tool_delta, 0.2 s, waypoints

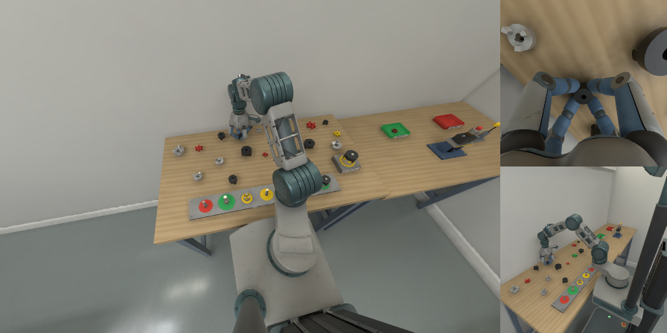R -51 668 656, 0 100 1, -89 0 -45, 24, tips 0 -22 156, 22 0 156, 0 21 156, -21 0 156. Base. Head -12 56. Camera 688, 0 83 56, 100 0 0

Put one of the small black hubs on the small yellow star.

R500500498500500500485t500507497i488500495m500488495r512500495 B500500500 E501499
